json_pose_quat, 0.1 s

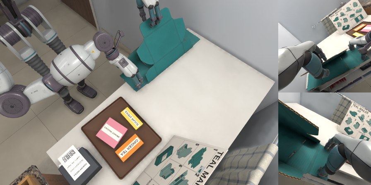R 613 97 24, 7 12 -99, 97 -23 4, 85, tips 21 5 153, 30 111 155, 5 111 154. L 568 312 217, 13 -3 -99, -96 24 -13, 37, tips 21 -28 153, 30 -87 155, 6 -85 154. Base. Camera 915 -289 820, -25 37 -89, 83 55 0
{"right": {"position": [0.613, 0.097, 0.024], "rotation": [0.027, -0.782, -0.619, -0.065], "gripper": 0.085, "thumb": [0.021, 0.005, 0.153], "index": [0.030, 0.111, 0.155], "middle": [0.005, 0.111, 0.154]}, "left": {"position": [0.568, 0.312, 0.217], "rotation": [0.041, -0.615, 0.786, -0.049], "gripper": 0.037, "thumb": [0.021, -0.028, 0.153], "index": [0.030, -0.087, 0.155], "middle": [0.006, -0.085, 0.154]}, "base": [0.000, 0.000, 0.000]}

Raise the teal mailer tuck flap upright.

{"right": {"position": [0.613, 0.096, 0.014], "rotation": [0.028, -0.785, -0.616, -0.065], "gripper": 0.084, "thumb": [0.025, 0.007, 0.153], "index": [0.029, 0.111, 0.155], "middle": [0.005, 0.111, 0.156]}, "left": {"position": [0.617, 0.301, 0.241], "rotation": [0.045, -0.615, 0.785, -0.058], "gripper": 0.034, "thumb": [0.021, -0.030, 0.153], "index": [0.030, -0.086, 0.155]}}
